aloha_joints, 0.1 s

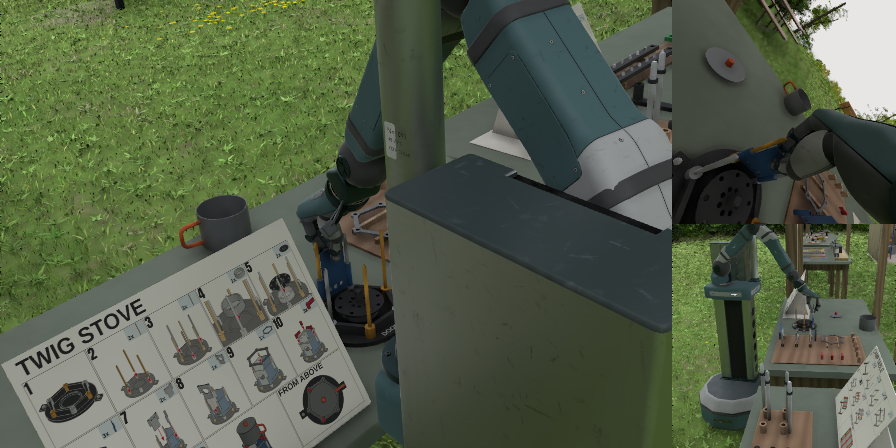R joints -85 38 109 -8 -17, 111 587 97, 19 7 -98, -15 99 4, 0, tips 15 39 124, 21 53 125, 5 53 125. Torso joints 655. Base. Camera -467 -302 737, 48 73 -49, 80 -60 -10
[-1.478, 0.668, 1.895, -0.132, -0.305, 0.00, 0.015, 0.039, 0.124, 0.021, 0.053, 0.125, 0.005, 0.053, 0.125, 0.655, 0.000, 0.000, 0.000]

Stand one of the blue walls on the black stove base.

[-1.478, 0.667, 1.895, -0.132, -0.305, 0.08, 0.015, 0.034, 0.124, 0.021, 0.059, 0.125, 0.005, 0.060, 0.125, 0.655, 0.000, 0.000, -0.001]
